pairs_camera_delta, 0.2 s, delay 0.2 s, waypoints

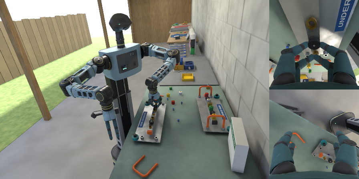R -122 218 931, 13 89 43, -26 -39 89, 112, tips 18 -65 131, 19 65 131, -19 65 131, -19 -65 131. L 166 112 1316, 22 71 66, -93 -5 37, 23, tips 18 20 130, 19 -20 131, -19 -5 126, -19 5 126. Base. Camera 1607, -12 -90 -43

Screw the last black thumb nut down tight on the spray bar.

R: position x=+0 y=-1 z=+1 thumb thumb_x=+0 thumb_y=+1 thumb_z=+0 index index_x=+0 index_y=-1 index_z=+0 middle middle_x=+0 middle_y=+0 middle_z=+0 ring ring_x=+0 ring_y=+0 ring_z=+0 | L: position x=+7 y=+2 z=-8 rotation rx=+5.3 ry=+38.6 rz=+18.5 grip=-15 thumb thumb_x=+0 thumb_y=-22 thumb_z=-9 index index_x=+0 index_y=+35 index_z=-19 middle middle_x=+0 middle_y=+18 middle_z=-11 ring ring_x=+0 ring_y=-18 ring_z=-11 | base forward=+0 left=-1 turn_left=+0.0
